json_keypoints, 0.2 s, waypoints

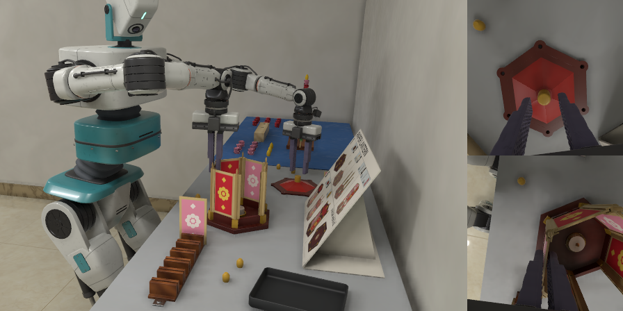R 388 -33 157, 0 0 -100, 97 25 -1, 8. L 563 331 72, 0 0 -100, 96 -27 0, 40. Base. Camera 869 -1168 559, -33 90 -28, 93 36 3
{"right": {"points": [388.9, -32.8, 276.8, 375.1, -36.7, 156.9, 401.8, -29.9, 156.8]}, "left": {"points": [562.9, 331.0, 192.4, 592.0, 322.7, 72.4, 533.9, 338.9, 72.4]}, "base": [0.0, 0.0, 0.000]}

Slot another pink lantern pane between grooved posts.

{"right": {"points": [389.0, -33.0, 277.6, 371.7, -37.5, 157.7, 405.3, -28.9, 157.6]}, "left": {"points": [563.1, 330.8, 192.7, 592.1, 322.8, 72.7, 534.1, 339.0, 72.7]}, "base": [-0.2, 0.0, 0.000]}
